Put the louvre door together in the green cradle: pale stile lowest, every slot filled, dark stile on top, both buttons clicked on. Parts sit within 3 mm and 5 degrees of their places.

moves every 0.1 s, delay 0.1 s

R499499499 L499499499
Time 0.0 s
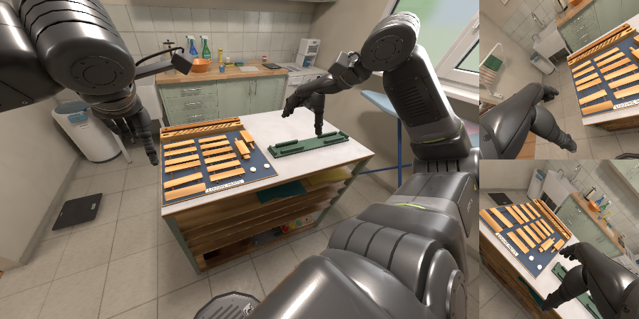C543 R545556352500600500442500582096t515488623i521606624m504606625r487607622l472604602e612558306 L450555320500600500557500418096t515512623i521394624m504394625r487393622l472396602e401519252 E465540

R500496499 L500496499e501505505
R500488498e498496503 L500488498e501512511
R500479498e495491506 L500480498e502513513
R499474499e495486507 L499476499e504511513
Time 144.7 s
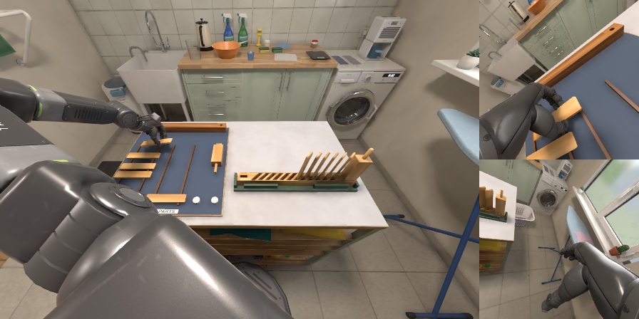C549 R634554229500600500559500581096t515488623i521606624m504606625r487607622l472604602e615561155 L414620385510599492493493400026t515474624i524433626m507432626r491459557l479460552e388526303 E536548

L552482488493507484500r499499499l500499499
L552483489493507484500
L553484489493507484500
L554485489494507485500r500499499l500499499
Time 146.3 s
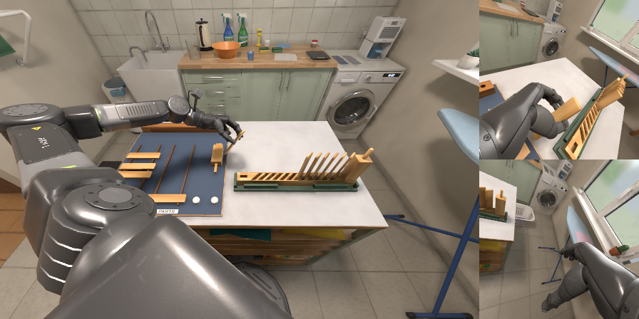C549 R634554229500600500559500581096t515488623i521606624m504606625r487607622l472604602e615561155 L500599361567552447445486417026t515474624i524433626m507432626r490458556l478458551e395555320 E536548

L554495484493506484500
L554496483493506484500
L554498481494507485500
L554500479494507485500e534547513
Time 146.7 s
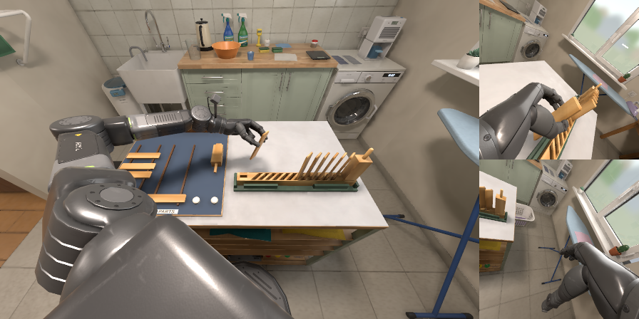C549 R634554229500600500559500581096t515488623i521606624m504606625r487607622l472604602e614561155 L522596353570531436435492424026t515474624i524433626m507432626r490458556l478458551e406569328 E536548

L552502478494506485500e537555506
L550506476494506485500e540561498
L542507477495504489500e536552493
L530508481497502494500e525533494
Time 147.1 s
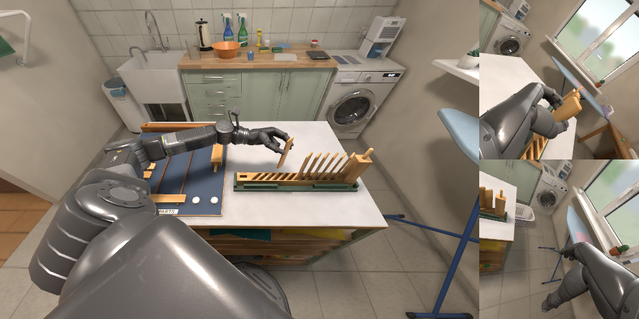C549 R634554229500600500559500581096t515488623i521606624m504606625r487607622l472604602e614561155 L542598344569513429428499430026t515474624i524433626m507432626r490458556l478458551e421591328 E536548

L517505487
L507503494500500499500
hold
hold
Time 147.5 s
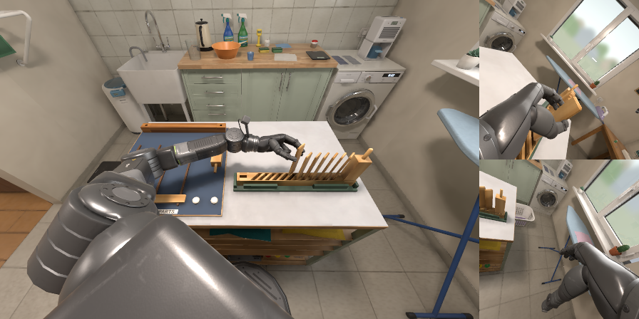C549 R634554229500600500559500581096t515488623i521606624m504606625r487607622l472604602e614561155 L546599341569511428428500431026t515474624i524433626m507432626r490458556l478458551e424595327 E536548

L499500500
hold
L503500496501499502500
L506501494501498502500
L505503495501498502500
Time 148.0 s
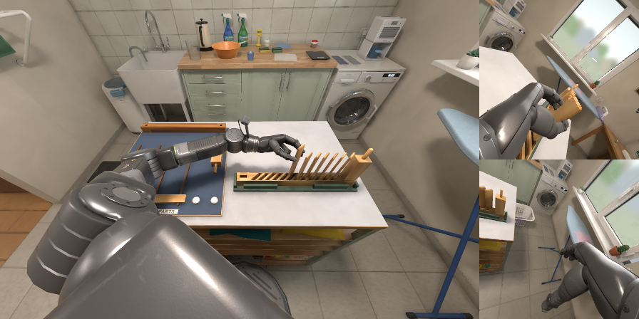C549 R634554229500600500559500581096t515488623i521606624m504606625r487607622l472604602e614561155 L547599339569512429428500430026t515474624i524433626m507432626r490458556l478458551e424594328 E536548

L502506498
L500510500t503477493r500499500
L499514501
L499516501i498513496
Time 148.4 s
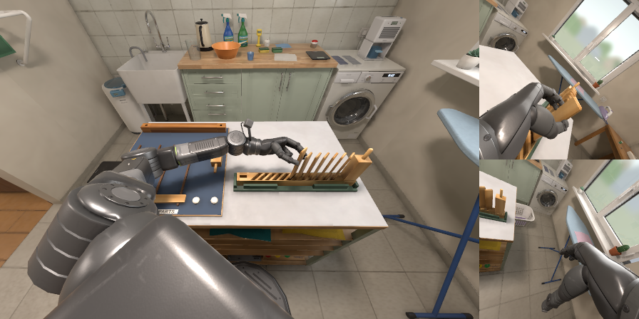C549 R634554229500600500559500581096t515488623i521606624m504606625r487607622l472604602e614561155 L548603339570513430429499429026t515474624i524433626m507433626r490457556l478458551e424596327 E536548

L499516501
L500510500
L500504500
hold
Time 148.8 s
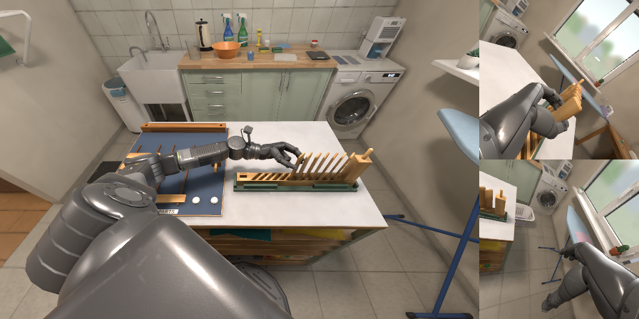C549 R634554229500600500559500581096t515488623i521606624m504606625r487607622l472604602e614561155 L548608338570513430429499429026t516474624i524433625m507433626r490457556l478458551e425598325 E536548

L499500501
hold
Lt501488497i499506498m500506498
L499501501t499500500i500501500m500501500
Lt500501500i500499500m500499500
Lt500501500i500498500m500498500
Lt500501500i500498500m500498500
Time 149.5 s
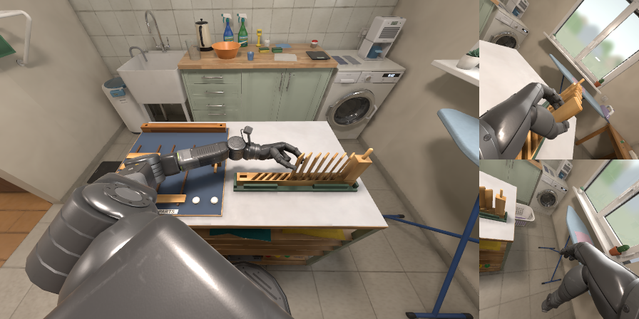C549 R634554229500600500559500581096t515488623i521606624m504606625r487607622l472604602e614561155 L548608339570513430429499429031t516477625i524431625m507431626r490457556l478458551e425598325 E536548

L500500500t500502500i500497500m500497500
Lt500505500i500495500m500495500r500502503l500501503
Lt499503500i500496500r500503504
L495498505m499498500r500502507l501502506
L488496512
